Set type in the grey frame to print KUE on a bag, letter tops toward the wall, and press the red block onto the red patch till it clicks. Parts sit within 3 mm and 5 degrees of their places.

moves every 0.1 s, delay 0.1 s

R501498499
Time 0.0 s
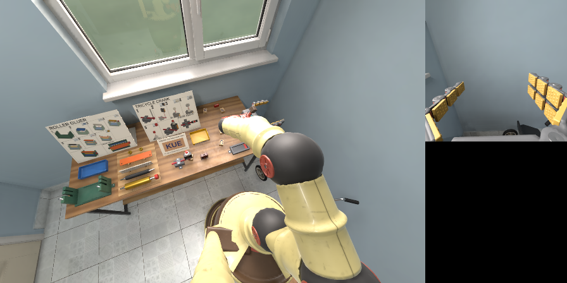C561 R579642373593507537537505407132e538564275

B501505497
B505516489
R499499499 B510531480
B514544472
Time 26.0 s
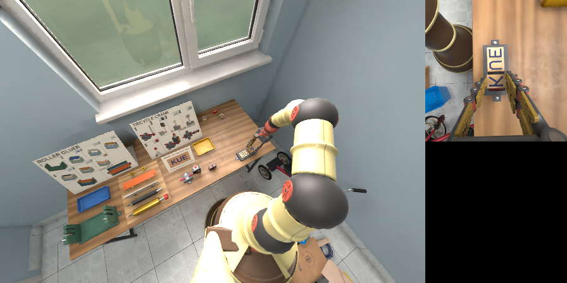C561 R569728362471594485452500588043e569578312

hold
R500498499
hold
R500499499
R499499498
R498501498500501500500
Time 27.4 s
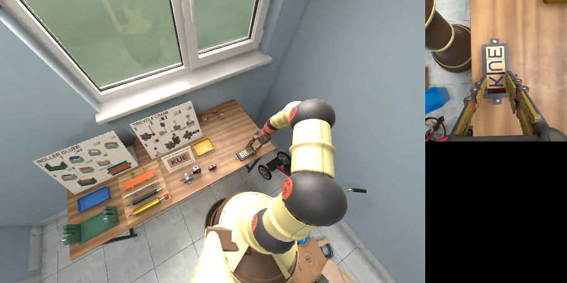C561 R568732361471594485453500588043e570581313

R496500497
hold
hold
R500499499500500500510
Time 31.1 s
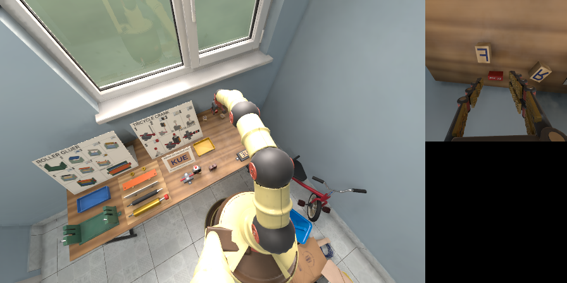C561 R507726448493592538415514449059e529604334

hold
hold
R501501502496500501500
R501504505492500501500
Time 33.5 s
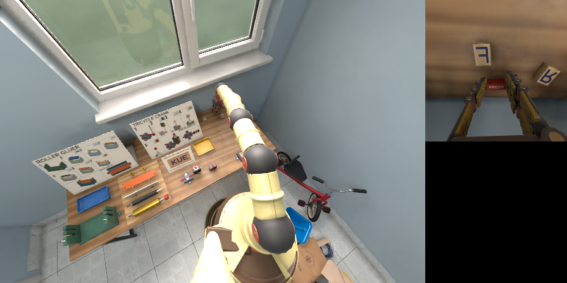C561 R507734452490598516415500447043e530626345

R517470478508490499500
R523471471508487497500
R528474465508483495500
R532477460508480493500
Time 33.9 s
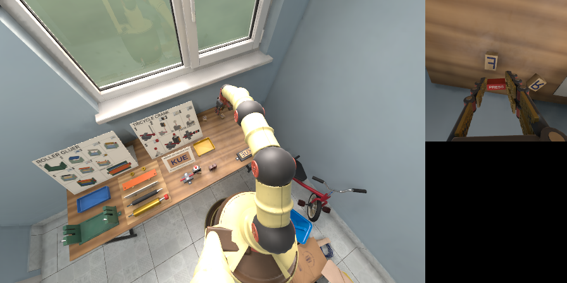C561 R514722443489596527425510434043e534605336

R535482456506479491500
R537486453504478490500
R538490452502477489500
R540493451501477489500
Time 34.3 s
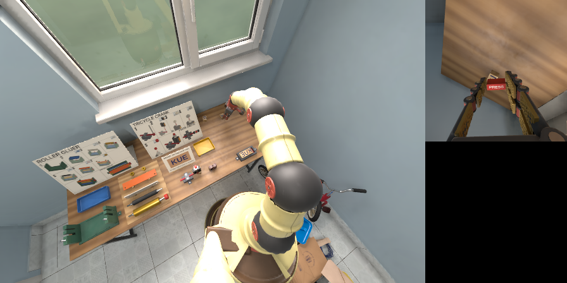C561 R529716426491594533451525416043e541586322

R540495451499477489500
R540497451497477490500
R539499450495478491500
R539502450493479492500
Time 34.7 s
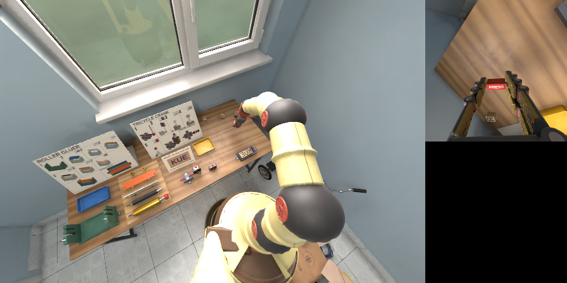C561 R545714406494595530486529405043e547576309

R539504451491479494500
R538505451489480496500
R537507453488480499500
R536510455488480501500
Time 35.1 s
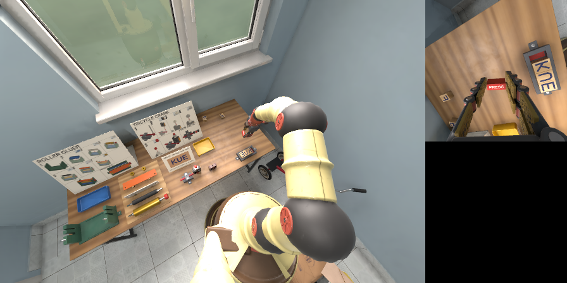C561 R560716385494598517516518403043e554572302

R533514458487481503500
R529515463488483504500
R522515472490487504500
R516513479492490503500
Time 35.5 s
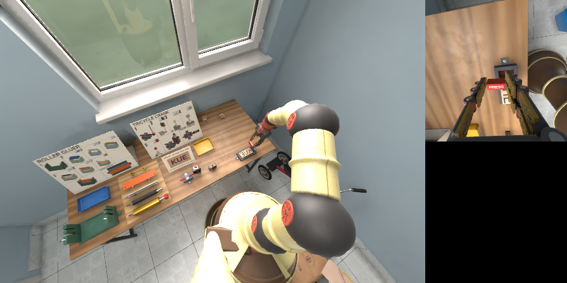C561 R573722369487599498541504409043e563574303

R509507488496494502500
R503501496
hold
hold
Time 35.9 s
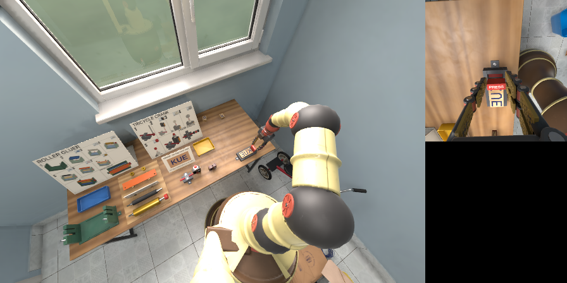C561 R576725365484598493547501412043e567577305

hold
hold
Re507486526
R500499500
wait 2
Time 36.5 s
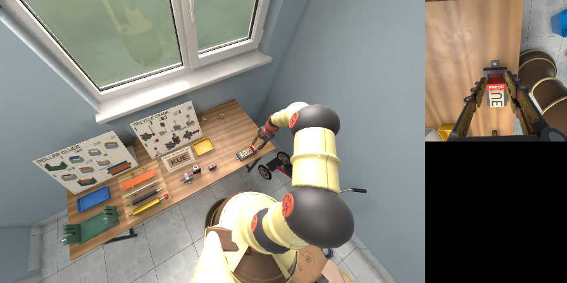C561 R576725365484598492547501412043e567577305

hold
R500499499
R500501500
R500503500
R500504501
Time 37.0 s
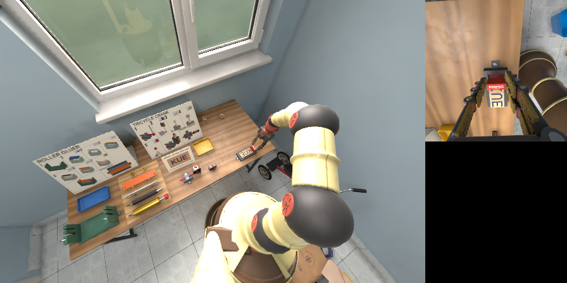C561 R576726366484598492547501412043e567577306

R500505500
R500505499
R499504498
R499503499500500500500
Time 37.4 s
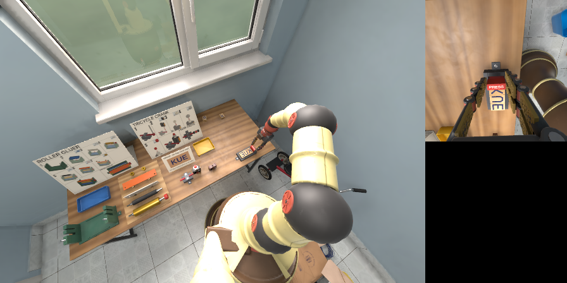C561 R576729366484598492547501412043e567579307

R499504499
R500504499
R500504499
R500503499
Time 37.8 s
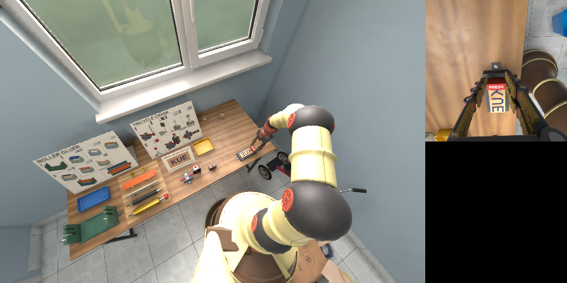C561 R576731366484598492547500412043e567581308

R500504499
R501504499
R501503499
R500501499
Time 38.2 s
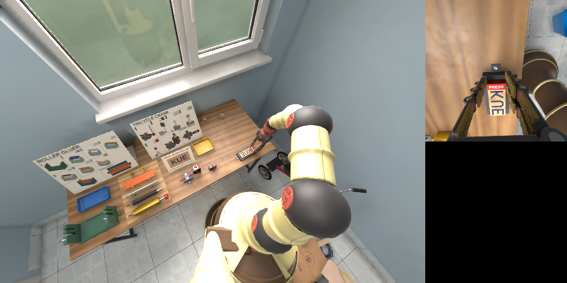C561 R576733366484598492547500412043e568582309

hold
hold
hold
hold
R500501500
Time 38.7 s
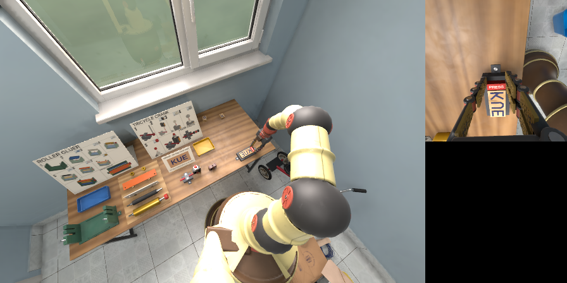C561 R576734366484598492547501412043e568583309

R500503500
R500504499
R500506499
R500507499
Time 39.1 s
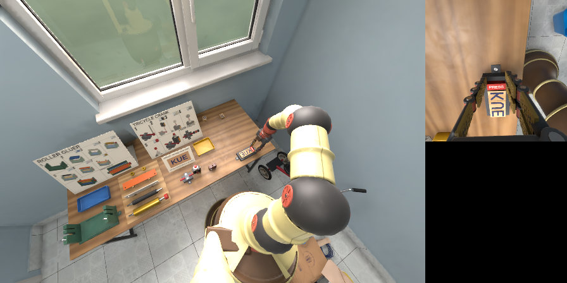C561 R576734366484598492547500412043e568583310

R500508499
hold
hold
hold
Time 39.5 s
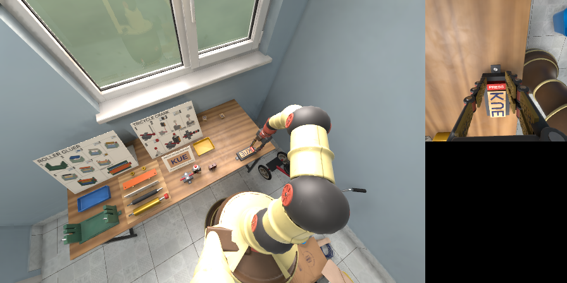C561 R576734367483598491547500412043e569584311

R500504499
R500501499
R500499499
R500498499
hold
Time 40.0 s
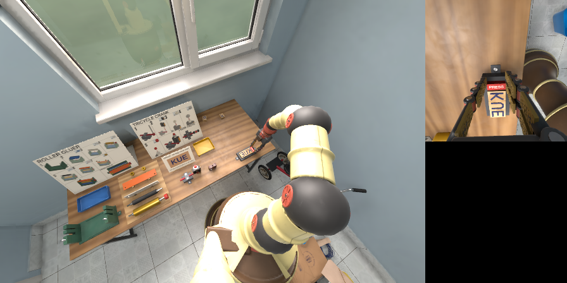C561 R576734366484598492547500412043e568583310

hold
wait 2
R500498500500500499510
hold
hold
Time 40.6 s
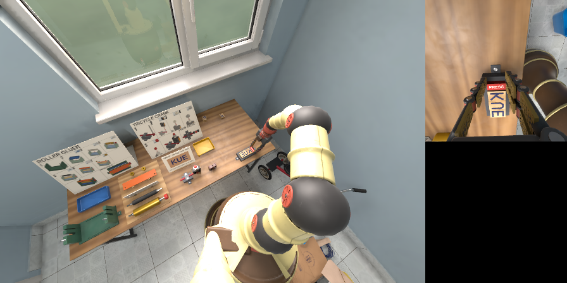C561 R576734366484598491547500412043e568583310

hold
hold
hold
R500499498
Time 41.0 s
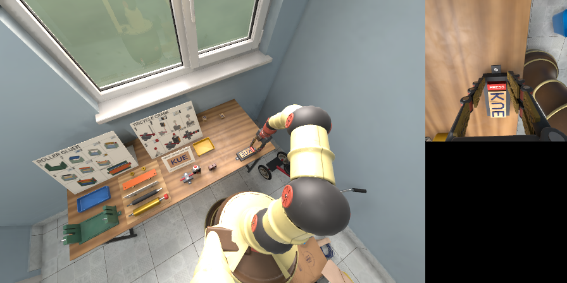C561 R576734366484598492547500412053e568583309

hold
hold
hold
R500492499501500500527
R500485498502500499500
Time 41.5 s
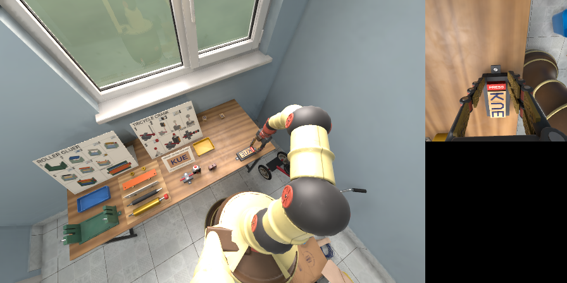C561 R576734366485598492547500412053e568583309

R500474495504501498500
R499467492507501496500
R499460490509501495500
R498459487510501494500
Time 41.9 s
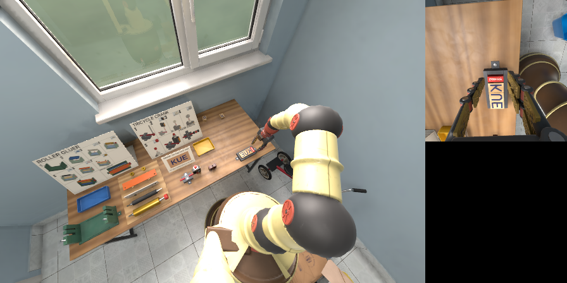C561 R576723364489599500546505412053e565575302

R499463489509501495500
R500472491507501496500
R501485495504500498500
hold
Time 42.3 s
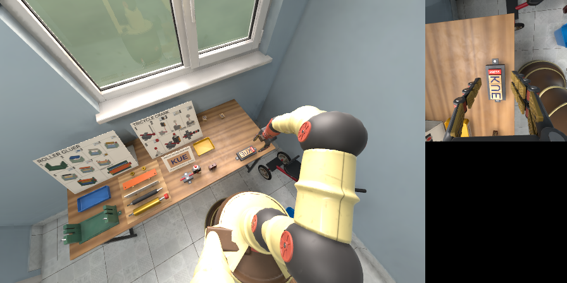C561 R576710361496599513546513412072e560562287

hold
hold
hold
hold
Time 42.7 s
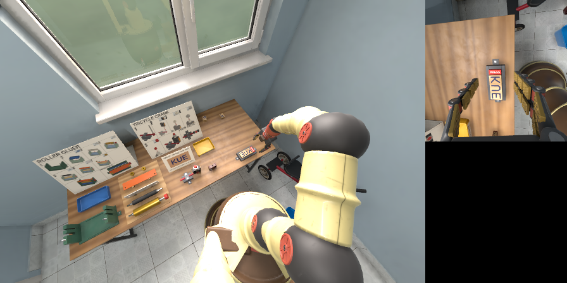C561 R576710360496599513546513412080e560562285

R500497498
hold
hold
hold
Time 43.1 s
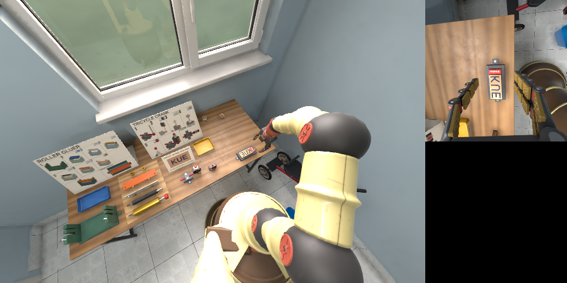C561 R576709360496599513546513412080e560561285

hold
hold
hold
hold
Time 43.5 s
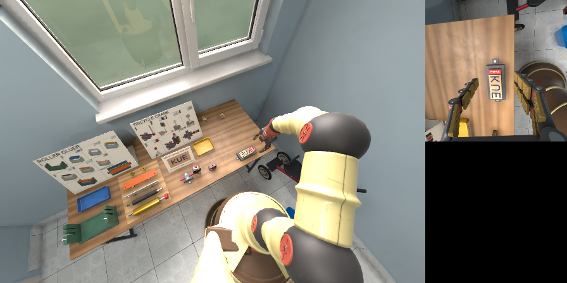C561 R576709360496599513546513412080e560561285

hold
hold
hold
hold
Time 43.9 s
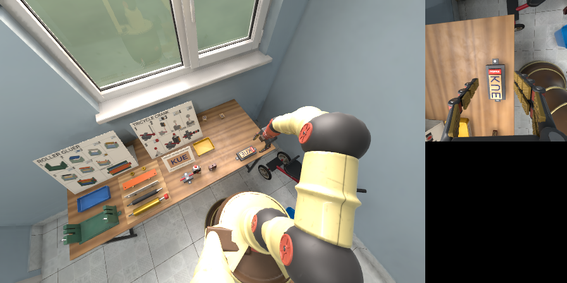C561 R576709360496599513546513412080e560561285

done
